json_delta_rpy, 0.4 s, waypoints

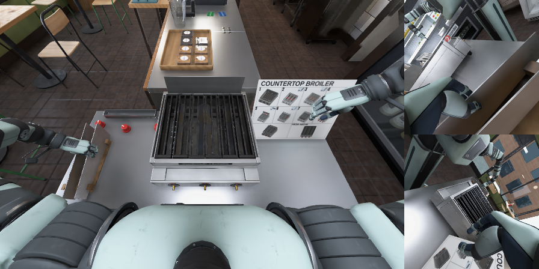R 382 -372 1038, 10 0 -100, -1 100 0, 13, tips 13 22 104, 13 57 106, 5 37 63, -8 34 55. L 337 495 815, 0 -1 -100, 3 100 -1, 0, tips 13 -33 104, 17 -42 104, 1 -42 104, -11 -42 102. Base. Head 0 60. Camera 119 2 1388, 49 0 -87, 0 -100 0

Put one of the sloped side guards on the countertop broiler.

{"right": {"position": {"x": 0.4, "y": -0.7, "z": -0.3}, "rotation": {"roll": 0.1, "pitch": 0.0, "yaw": 0.0}, "thumb": {"thumb_x": 0.0, "thumb_y": 0.1, "thumb_z": 0.0}, "index": {"index_x": -0.1, "index_y": 0.1, "index_z": 0.0}, "middle": {"middle_x": 0.0, "middle_y": -0.1, "middle_z": -0.2}, "ring": {"ring_x": 0.0, "ring_y": 0.0, "ring_z": 0.1}}, "left": {"position": {"x": 2.5, "y": -0.8, "z": 35.9}, "rotation": {"roll": -3.0, "pitch": 1.8, "yaw": -10.1}, "thumb": {"thumb_x": 6.0, "thumb_y": -36.2, "thumb_z": -22.7}, "index": {"index_x": -1.2, "index_y": 18.4, "index_z": -10.5}, "middle": {"middle_x": 2.5, "middle_y": 9.1, "middle_z": -5.0}, "ring": {"ring_x": 1.6, "ring_y": 7.1, "ring_z": -3.5}}}
